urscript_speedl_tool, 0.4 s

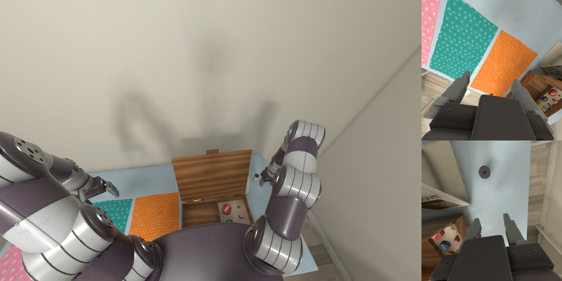R 333 790 394, 0 100 -1, 99 0 14, 51. L -451 595 227, 0 100 0, 89 0 46, 94. Base. Camera 929, 0 72 69, 100 0 0

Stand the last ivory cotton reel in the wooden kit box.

speedl(in_tool([0.170, 0.002, 0.047, 0.00, 0.00, 0.00]), a=5) # right
rq_move(115) # right
speedl(in_tool([-0.001, -0.001, 0.000, 0.00, 0.00, 0.00]), a=5) # left
rq_move(0) # left
set_base([0.000, 0.000, 0.000])
